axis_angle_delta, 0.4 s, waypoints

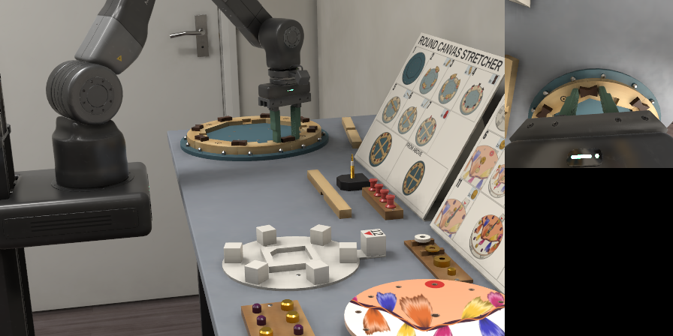R 488 149 41, 0 0 -100, -92 -38 0, 39. Base. Camera 161 -1666 488, 13 95 -27, 99 -15 -5

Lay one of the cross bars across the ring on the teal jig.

position: 0.3 0.2 2.7; rotation: -0.14 0.21 -0.97 0.5
base: 0.0 0.0 0.0
